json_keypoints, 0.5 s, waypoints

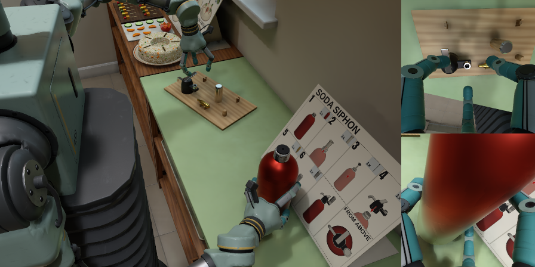R 547 3 100, 70 67 -25, 69 -72 0, 110, tips 0 -77 146, 47 30 148, -47 29 148. L 430 597 134, 15 1 -99, 86 -49 13, 65, tips 0 41 146, 35 -20 147, -35 -20 147. Base. Camera 243 -505 850, 13 71 -69, 98 -18 0
{"right": {"points": [463.4, -77.5, 129.9, 502.7, 49.7, 100.4, 592.2, -43.9, 100.4], "thumb": [0.0, -76.7, 145.9], "index": [47.5, 30.3, 148.2], "middle": [-46.8, 29.5, 147.7]}, "left": {"points": [411.1, 596.3, 252.5, 466.3, 576.4, 139.5, 393.0, 618.1, 128.4], "thumb": [0.0, 40.8, 146.4], "index": [34.9, -20.2, 146.9], "middle": [-34.9, -20.4, 146.7]}, "base": [0.0, 0.0, 0.000]}

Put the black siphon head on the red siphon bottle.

{"right": {"points": [463.3, -77.3, 129.5, 508.3, 44.3, 100.8, 586.9, -38.1, 100.8], "thumb": [-1.0, -55.5, 149.8], "index": [49.1, 15.6, 147.8], "middle": [-45.2, 14.6, 146.6]}, "left": {"points": [391.6, 626.5, 235.4, 430.5, 608.5, 115.5, 353.3, 644.1, 115.2], "thumb": [0.0, 40.1, 147.1], "index": [35.4, -20.7, 146.8], "middle": [-35.5, -20.3, 146.6]}, "base": [0.1, 0.0, 0.000]}
